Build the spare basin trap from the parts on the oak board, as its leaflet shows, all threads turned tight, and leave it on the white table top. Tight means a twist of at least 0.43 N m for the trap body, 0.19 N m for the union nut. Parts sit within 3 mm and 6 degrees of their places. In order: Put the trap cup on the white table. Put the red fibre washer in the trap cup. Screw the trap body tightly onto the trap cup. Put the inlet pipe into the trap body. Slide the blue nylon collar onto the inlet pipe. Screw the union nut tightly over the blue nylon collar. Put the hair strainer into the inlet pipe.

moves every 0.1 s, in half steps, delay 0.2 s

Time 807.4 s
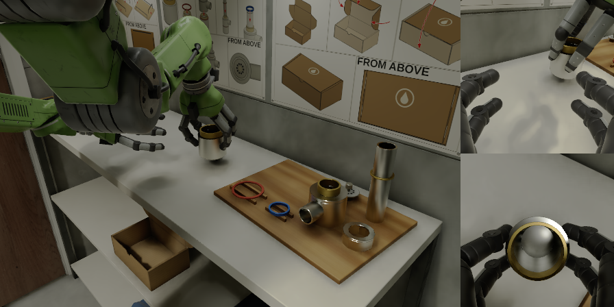C527 R489590451513593534593500464050t519467646i518534646m482534646r482467646e467531354 L456588461595524518518500402083t518550647i518451647m482451647r482549647e379533386

R501514499
R500514497
R500510497
R499506499
R499502499
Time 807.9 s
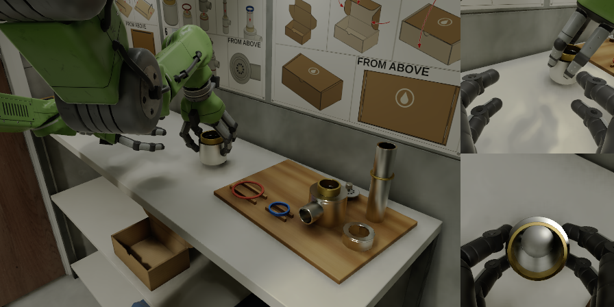C527 R489594451513593534593500464050t519467646i518534646m482534646r482467646e467531354 L456588461595524518518500402083t518550647i518451647m482451647r482549647e379533386

hold
R500498497
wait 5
R501498499
hold
R500498497
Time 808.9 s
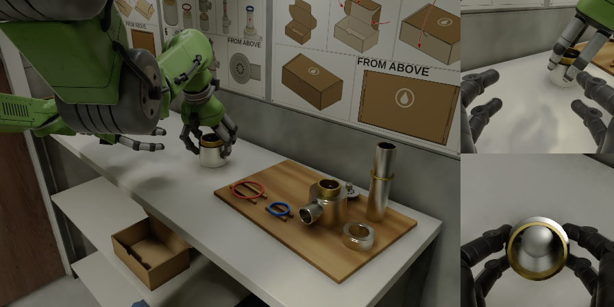C527 R489595451513593534593500464050t519467646i518534646m482534646r482466646e467531354 L456588461595524518518500402083t518550647i518451647m482451647r482549647e379533386

hold
R500500497t499512497i501480495m501480495r501519495
Rt500504499i500493499m500493499r500507499
Rt500499500i500501500m500501500r500499500
Rt500499500r500499500
hold
Rt500499500i500501500m500501500r500499500
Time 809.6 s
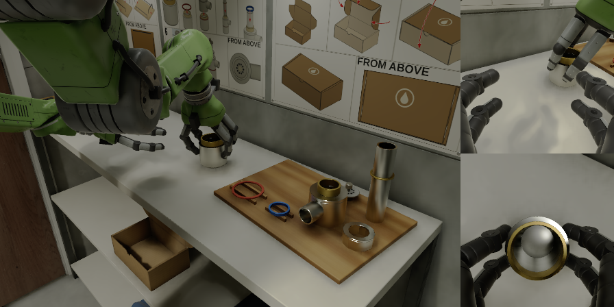C527 R489595451513593534593500464055t519465646i518536646m482536646r482464646e467531354 L456588461595524518518500402083t518550647i518451647m482451647r482549647e379533386

R500498497t500497500i500503500m500503500r500497500
R500496497t500492500i500508500m500509500r500492500
R499494496t500496500i500504500m500504500r500497500
R499492496t500494500i500507500m500507500r500494500
R499492496t500496500r500496500
R500488494
R497482492
